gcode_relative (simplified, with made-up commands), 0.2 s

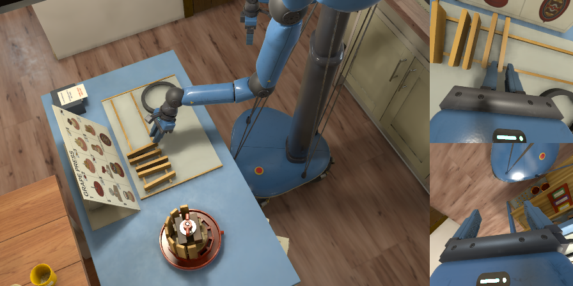R 176 -215 909, 0 0 -100, 0 100 0, 94. L 536 322 861, 42 27 -87, 54 -84 0, 21. Base. Camera 207 1213 2355, 5 -51 -86, -100 -7 -2

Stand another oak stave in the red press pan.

T2 G91 G1 X-0.4 Y0.4 Z-9.6
